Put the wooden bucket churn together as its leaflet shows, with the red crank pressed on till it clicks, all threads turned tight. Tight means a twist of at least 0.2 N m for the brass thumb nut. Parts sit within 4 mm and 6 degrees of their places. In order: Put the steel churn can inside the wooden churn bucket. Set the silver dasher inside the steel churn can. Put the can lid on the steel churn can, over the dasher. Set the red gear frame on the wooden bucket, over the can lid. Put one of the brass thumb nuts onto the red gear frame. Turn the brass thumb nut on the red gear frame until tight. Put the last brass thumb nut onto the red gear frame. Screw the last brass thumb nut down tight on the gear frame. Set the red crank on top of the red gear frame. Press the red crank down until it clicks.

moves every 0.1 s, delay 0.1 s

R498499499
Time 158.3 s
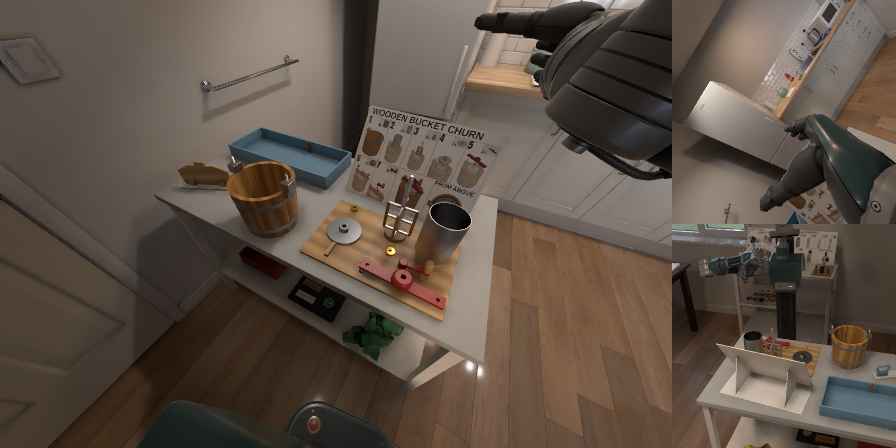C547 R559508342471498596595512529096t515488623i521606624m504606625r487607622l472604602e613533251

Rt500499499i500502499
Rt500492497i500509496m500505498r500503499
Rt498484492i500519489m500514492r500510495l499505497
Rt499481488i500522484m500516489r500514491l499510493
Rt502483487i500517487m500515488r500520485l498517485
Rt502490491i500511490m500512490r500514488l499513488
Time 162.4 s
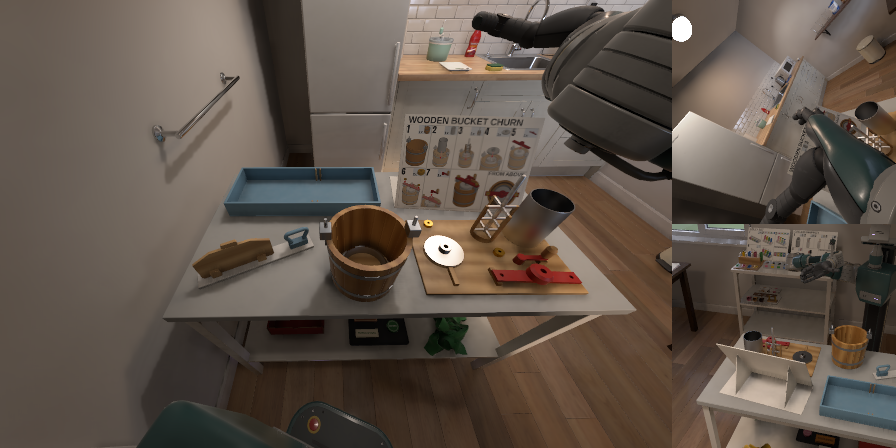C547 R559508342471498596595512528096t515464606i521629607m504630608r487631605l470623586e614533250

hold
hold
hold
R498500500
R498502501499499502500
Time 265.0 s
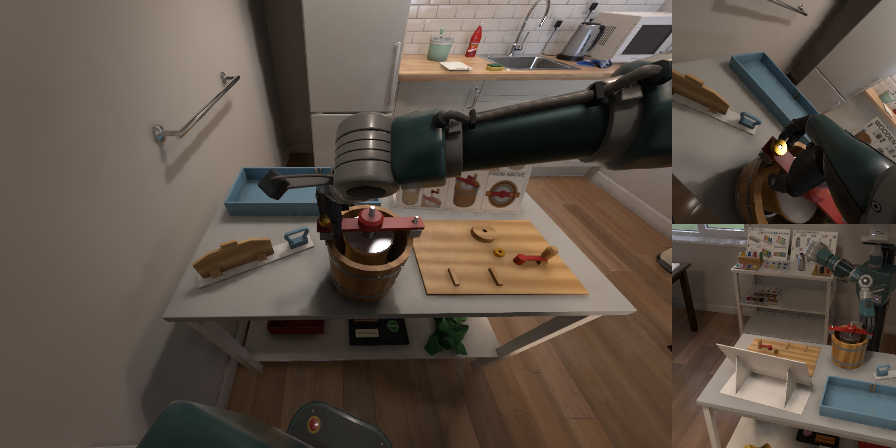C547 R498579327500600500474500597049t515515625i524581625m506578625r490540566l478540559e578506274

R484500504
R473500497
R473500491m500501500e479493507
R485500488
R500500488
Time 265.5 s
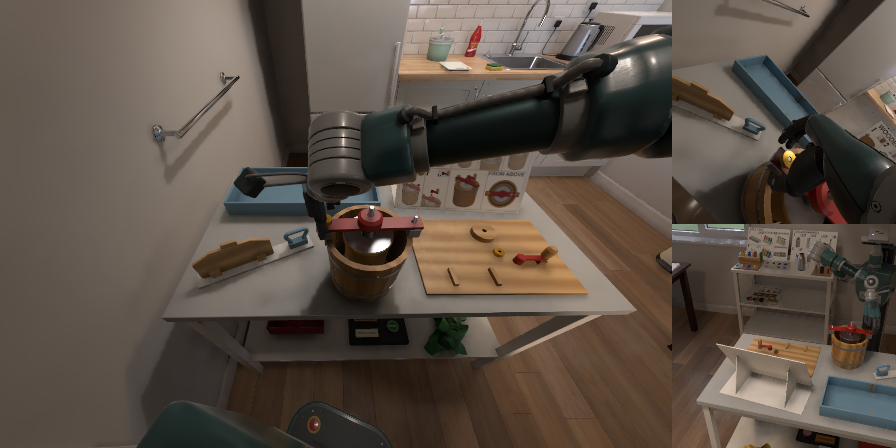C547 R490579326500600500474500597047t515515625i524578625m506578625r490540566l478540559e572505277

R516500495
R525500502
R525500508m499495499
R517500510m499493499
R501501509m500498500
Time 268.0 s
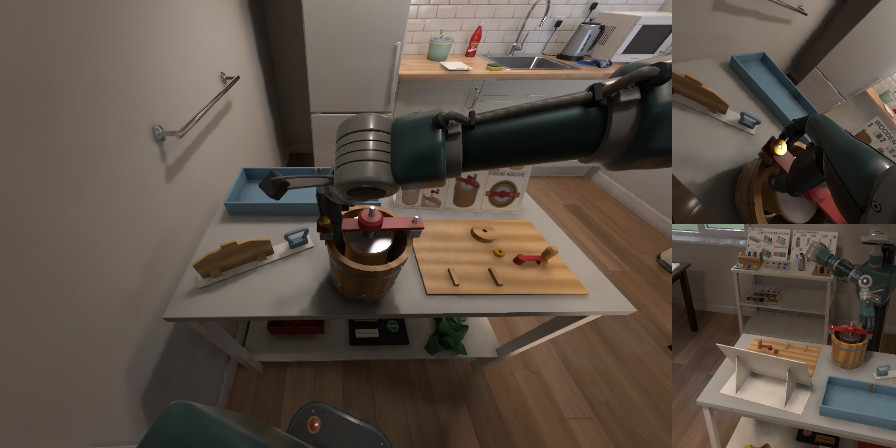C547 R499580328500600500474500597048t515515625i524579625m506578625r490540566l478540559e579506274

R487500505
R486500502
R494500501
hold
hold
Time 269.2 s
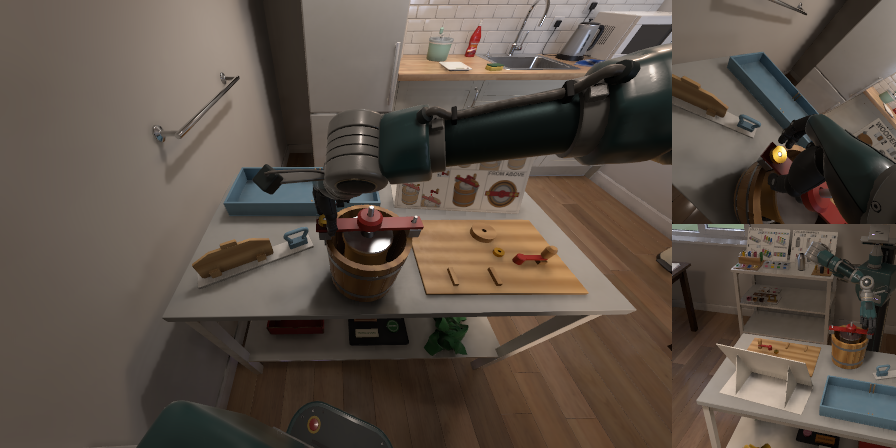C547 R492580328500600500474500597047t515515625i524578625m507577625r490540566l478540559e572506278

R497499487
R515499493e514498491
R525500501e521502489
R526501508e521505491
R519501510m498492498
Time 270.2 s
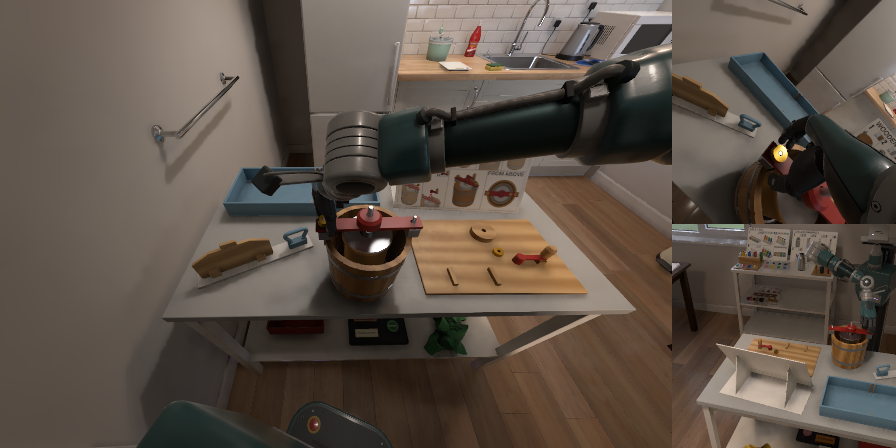C547 R492580328500600500474500597046t515515625i523577625m506577625r490540566l478540559e572506277

R499500489i500501500
R515499494e513499491
R524500501e521502489
R526500507m499495500e520505492
R519501510m499492500e514506496
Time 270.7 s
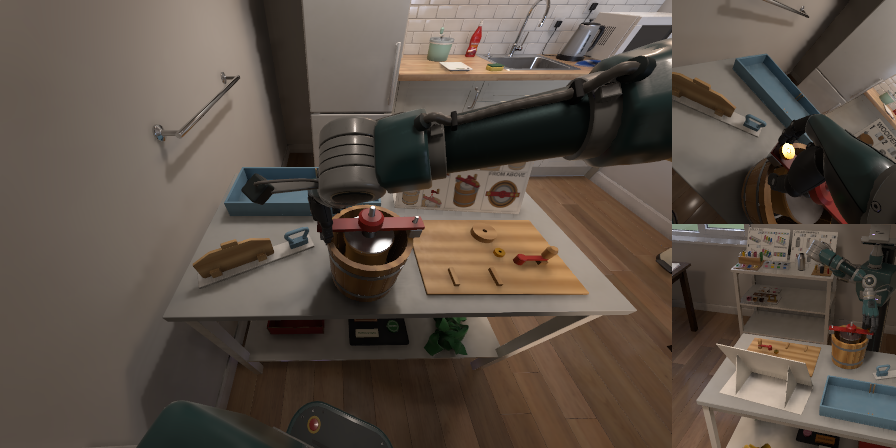C547 R496579325500600500474500597051t515515625i525581625m506582625r490540566l478540559e579506274

R503501509i499494500m500497500
R485500505m501500500
R474500498i500499500m500501500
R472500491m500501500
R484500488i500501500
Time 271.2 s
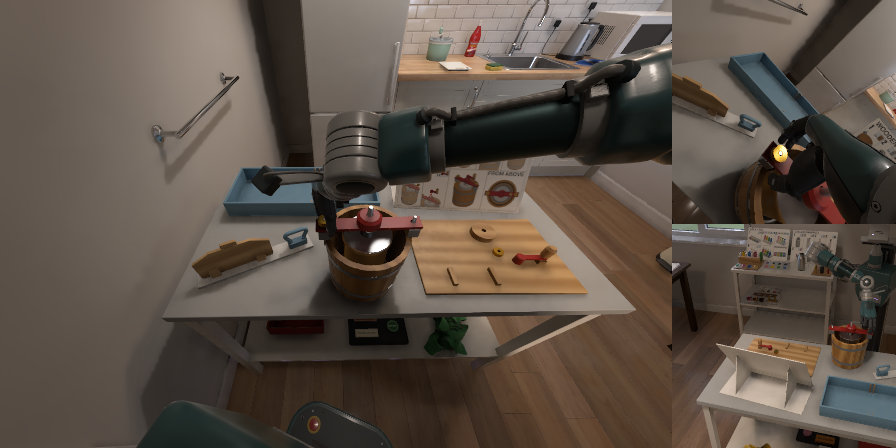C547 R492580328500600500474500597047t515515625i524577625m506577625r490540566l478540559e572506277

R498500488
R514499494e513499492
R524499501e521502489
R526500508e521505491
R520501510m499492499e514506496
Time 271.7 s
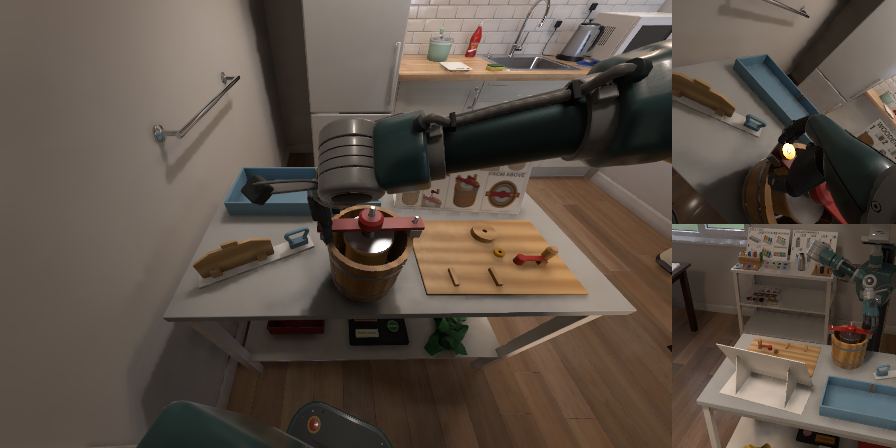C547 R496579325500600500474500597051t515515625i525581626m507582626r490540566l478540559e578506274

R503501509i498495500e500503503
R486500505i499496500m500499500
R474500498i500499500m500501500
R472500491
R483500488
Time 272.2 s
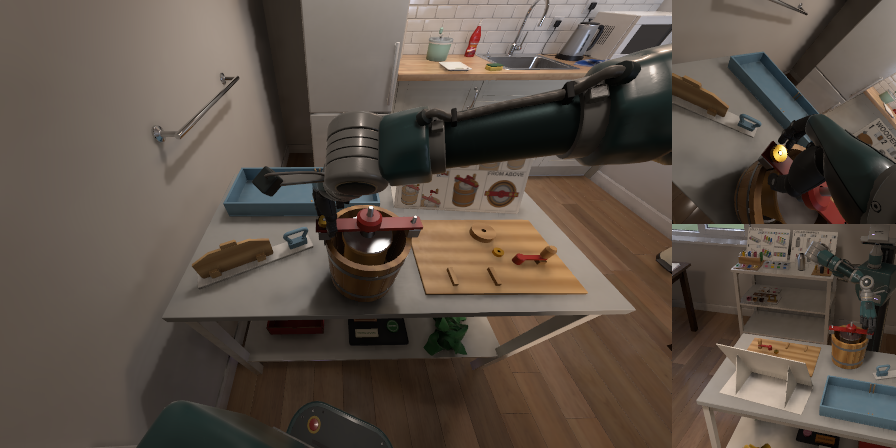C547 R494580328500600500474500597046t515515625i524577626m506577625r490540566l478540559e574506277

R498500488
R514499494
R525500501e521502489
R526501508
R519500510m499492499
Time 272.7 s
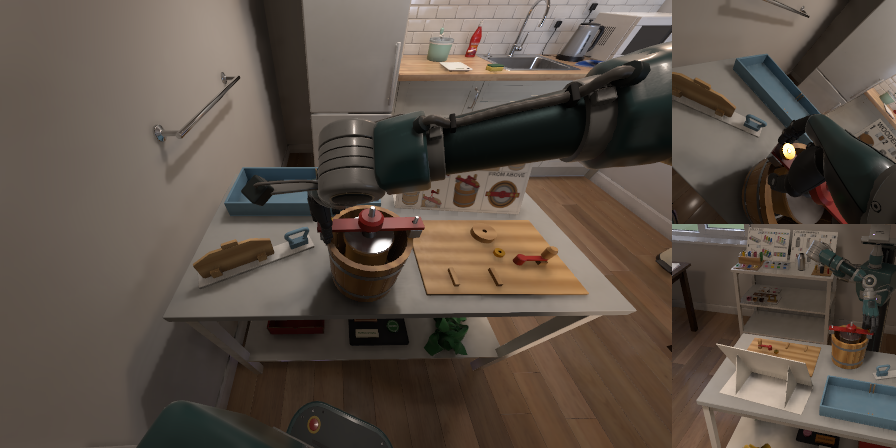C547 R496580325500600500474500597051t515515625i525581626m507582626r490540566l478540559e578506274

R503500509m500497500
R486500505i499496500m500499500
R474501497i500499500m500501500
R472500491
R484500488i500501500
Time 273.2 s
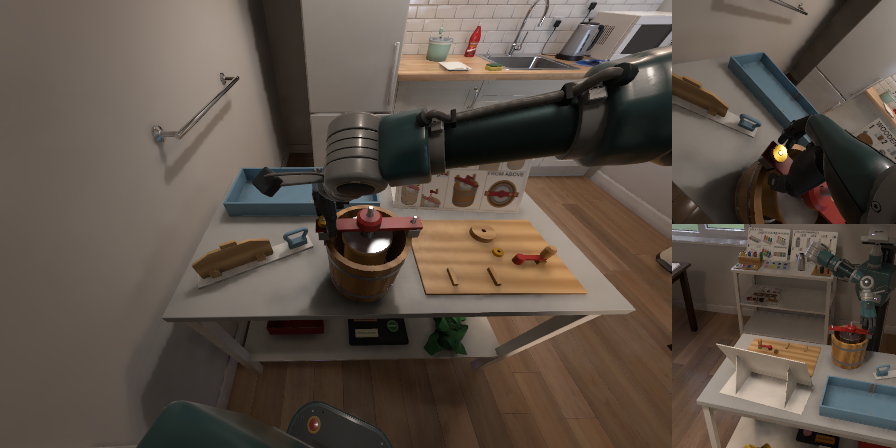C547 R492580327500600500474500597047t515515625i524577626m506577625r490540566l478540559e572506278

R498500489
R514499495e513499491
R524499501e521501488
R526500507
R519501510m499493499
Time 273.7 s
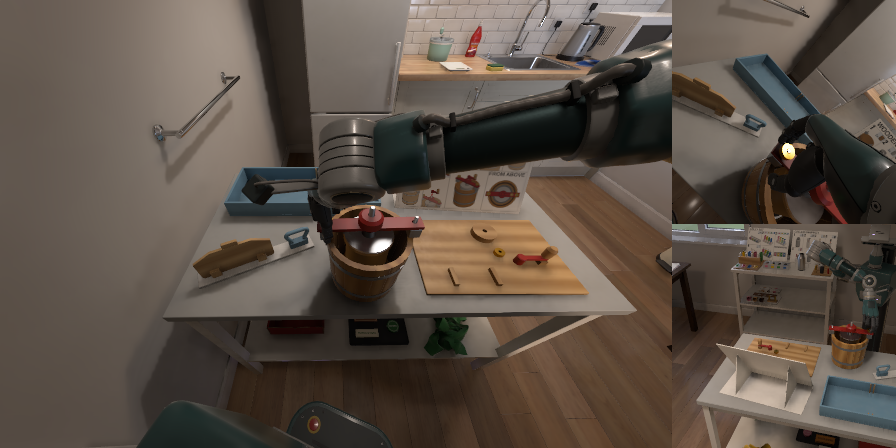C547 R495580325500600500474500597051t515515625i524579626m507584626r490540566l478540559e577505275

R503501509i498495500
R486500505i499496500m500499500
R474500497i500499500m500501500
R472500491m500501500
R483500488
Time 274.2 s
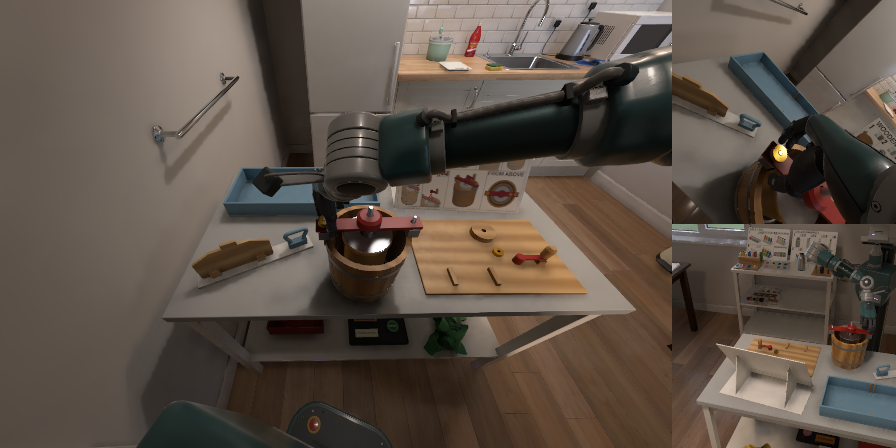C547 R492580328500600500474500597047t515515625i523577626m506578625r490540566l478540559e572506278

R498500489e499495496
R515499494
R524499501
R526501508
R520501510m498492499
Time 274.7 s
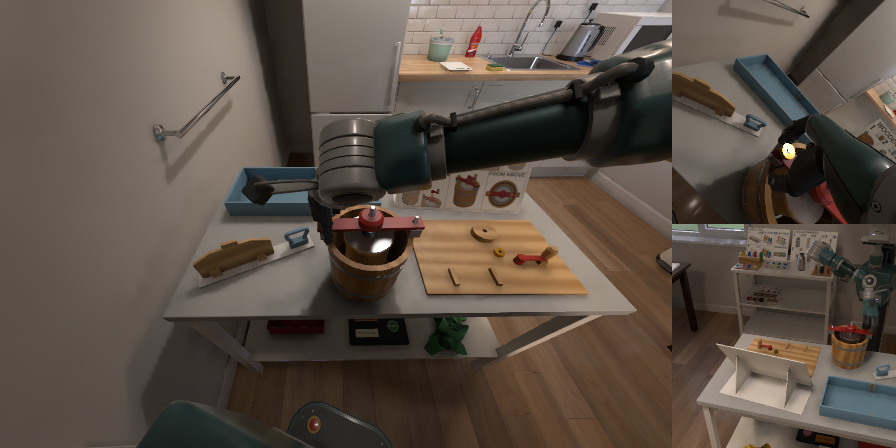C547 R495580325500600500474500597051t515515625i524578626m508584626r490540566l478540559e577505275

R503500509
R485500505i499497499m500499500
R473500497e479495510
R473500491e478493507
R484500488i500501500m500501500
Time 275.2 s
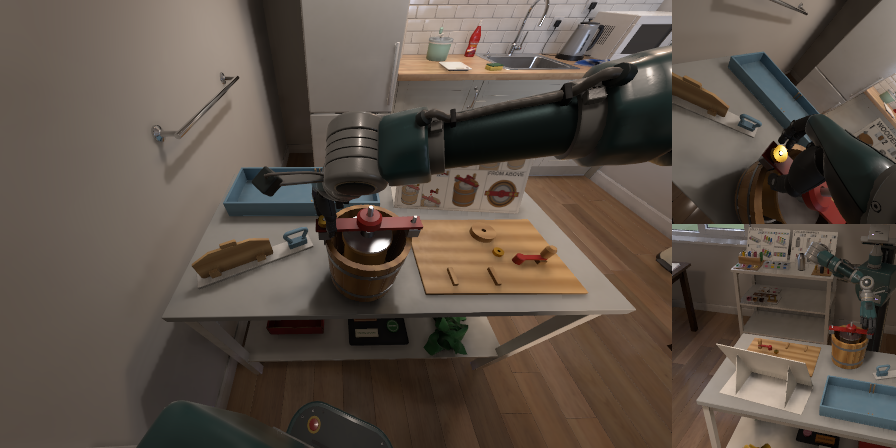C547 R492580328500600500474500597047t515515625i523577625m506577625r490540566l478540559e572505277

R498500488
R514499494
R524500501
R526501508
R520501511m499492499
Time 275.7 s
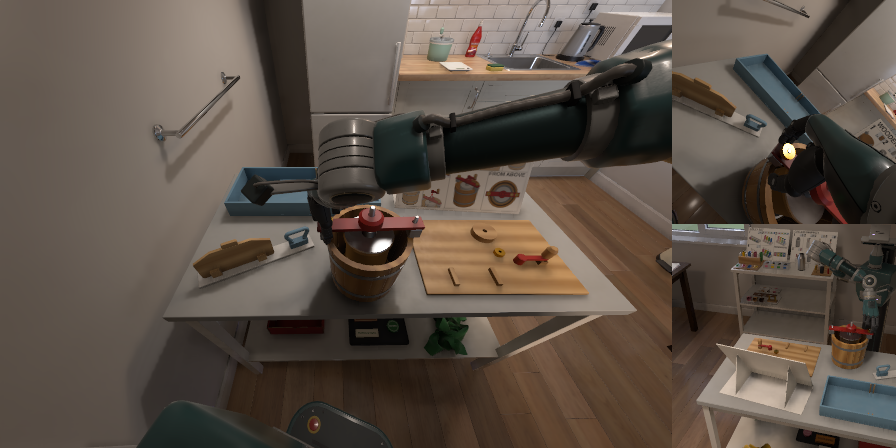C547 R495580325500600500474500597051t515515625i524579625m507584626r490540566l478540559e577505275

R504500510i499495500
R488500507i500497500m500499500e488498507
R482499504m500501500
R486497503
R494497501
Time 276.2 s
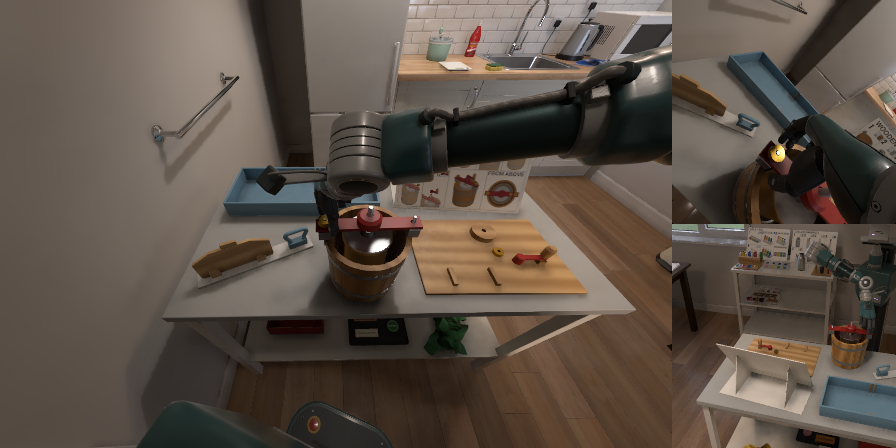C547 R495580330500600500474500597047t515515625i524577625m506577625r490540566l478540559e575506277

hold
hold
hold
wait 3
Rt500506499i500495500m500495500
Rt500512499i500489500m500489500
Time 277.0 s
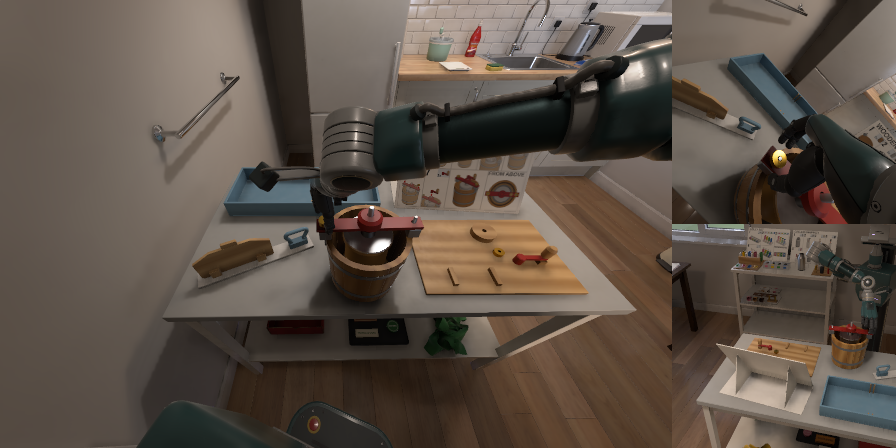C547 R494579330500600500474500597047t515515625i524577625m506578625r490540566l478540559e574506277

Rt500512500i500488500m500488500
Rt500511500i500489500m500488500
Rt500508500i500495500m500495500
Rt500497500i500495500m500495500
Rt501514496i499494498m500494497r500500499l501500499
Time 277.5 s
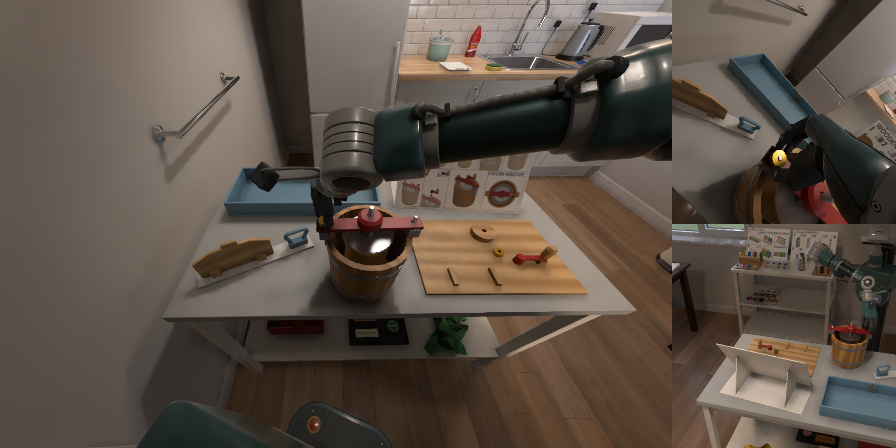C547 R494579330500600500474500597022t515527625i524564626m506564626r490540566l478540559e574506277

Rt503529489i498487495m499487494r500500497l501500498
Rt505540482i497483493m499484491
Rr500500497l501500497
R499500500500504500500t505538482i497482493m500483492r500500497
R499500501500511500500t505537483l500500498
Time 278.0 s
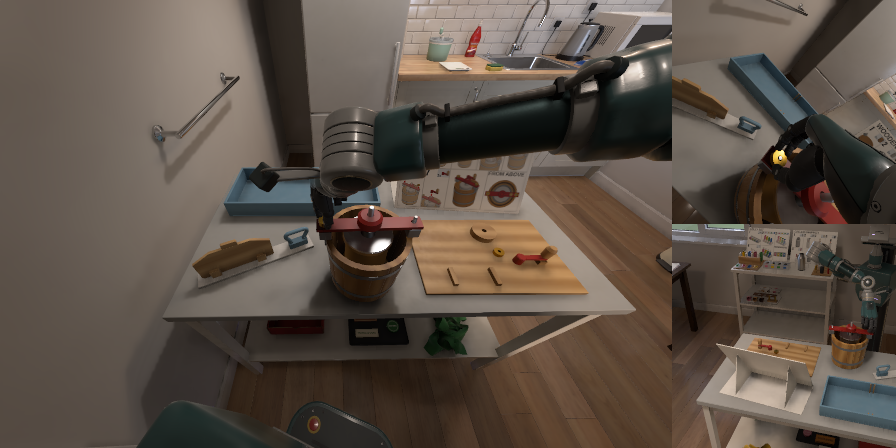C547 R494579330500600500475500597018t515530624i524562625m506562625r490540562l479540556e574506277

R499500500501516500500t505535484m499483492r500500497l500500498
R498500500501518499500t505533487i496485495m498484493l500500498
R499500500500518499500t506529488i496487495m499486493r500501497l500501498
R500500500500518500500t506527490i496488496m500487494l500501498e481491501
R500500500500518500500t507524491i497489496m500488494r500501498l500501498
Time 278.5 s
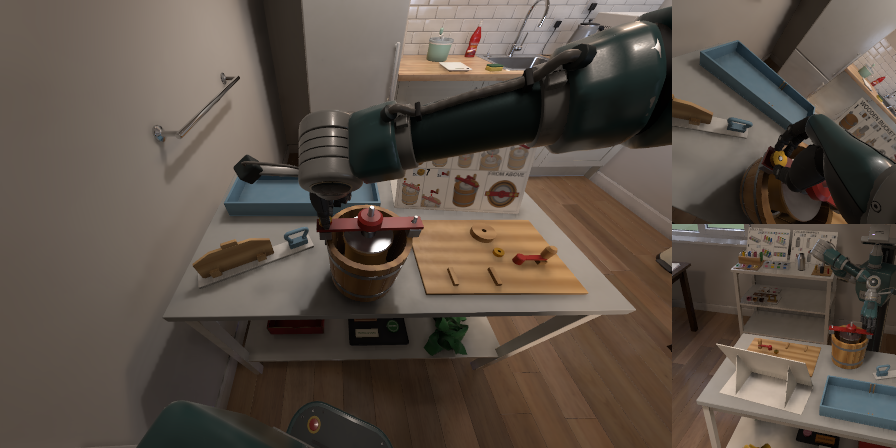C547 R494579330500600500504500600018t512529624i525562625m506563625r490540558l479540553e566502278

R499500500500518499500t507523492i497490496m499489495r500501498
R500500500501514499500l500501499
Rt508524492r499501499
R500500499500502500500t508527490i498488496m499487494r499502499
Rt509530489i498487496m499486494
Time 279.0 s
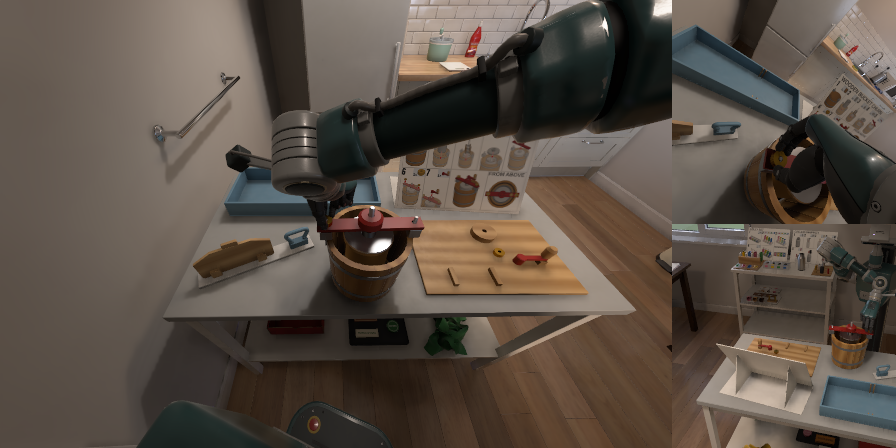C547 R494579330500600500526500597019t512529624i524562625m506563625r490542556l478542551e560500278

Rt509531488i498486495m499485493
R500500500501504500500t510532488i497485495
R500500500501511500500t510531488
R500500500500516499500t510530488
R500500500500518499500t510529489i497486495m501486494
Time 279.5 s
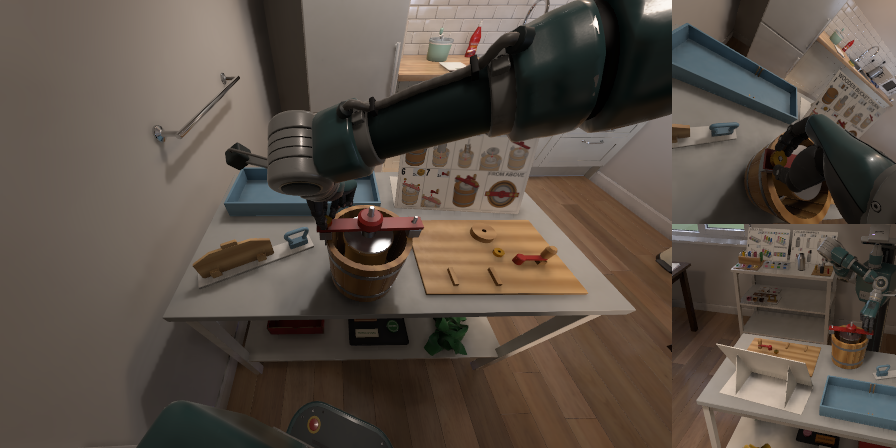C547 R494579330499600500535500594018t512529624i524562625m505563625r490543556l478542551e556499279

R500500499500514500500t510528490m501487495e489503505
R499500499500507500500t511527490i497486495m500489495
Rt511524491i498487495
Rt503517493i499493497m500492496
Rt503515495i499494498m500494497
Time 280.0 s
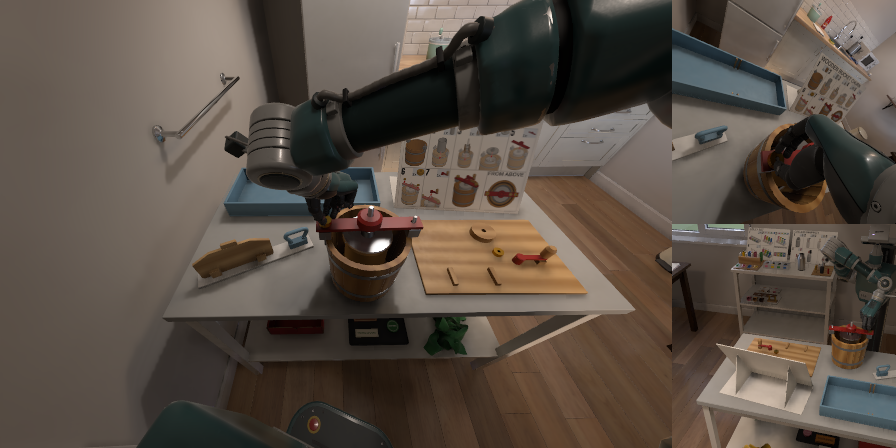C547 R494578330500600500550500587009t515535623i523559624m505559624r490543556l478542551e554500280

R498500500
hold
hold
hold
R499500499
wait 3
Rt503514495i499495498
Rt502506498i500501500m501501499r500499502l500500501
Rt501491501i501511501m501511501r500498506l501499503
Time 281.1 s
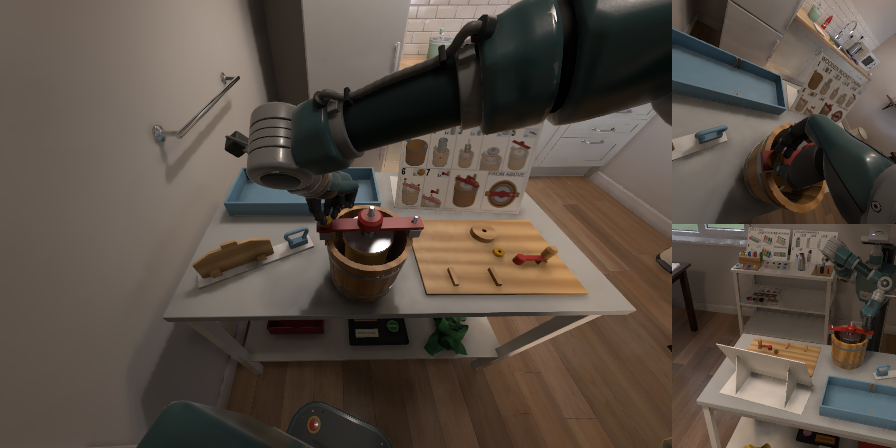C547 R495578330500600500550500587009t514535623i523559624m505559624r490543556l478542551e554499280

Rt501482501i501518501m501517501r500499506l501498507
Rt501480502i501518501m501516502r500499505l500498504
Rt500481501i500510500
Rt500493500i500503500m500503500r500500502l500500502
Rt500499500r500500502
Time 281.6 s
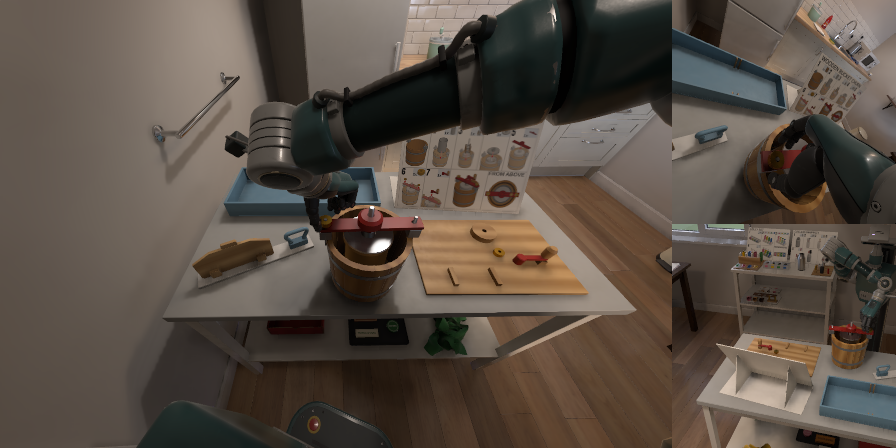C547 R495578330500600500550500587049t515514624i524578625m507577626r490541563l478539557e554499280

Rt500502500r500500502
Rt500502500r500500502l501500501
hold
Rr500499501
Rl500499501
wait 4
R498502499500493500500t500501500
R497504500500485500500t500505500i500498500m500498500r500500499l500501499
